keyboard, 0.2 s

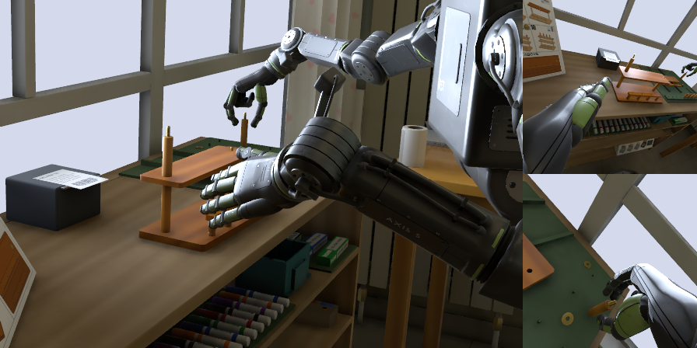R -16 403 1995, -5 100 1, -99 -5 10, 29, tips 15 25 124, 24 69 125, 6 69 125, -10 40 66, -21 39 59. L 51 311 1046, 35 57 74, 92 -7 -38, 28, tips 56 -104 74, 26 -141 100, 4 -153 102, -18 -145 97, -40 -123 85. Base. Camera 469, 2 26 97, 100 -6 0

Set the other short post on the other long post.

R> d1 s1 x8 thumb 0 4 0 index 0 -4 0 middle 0 -5 0 L> x1
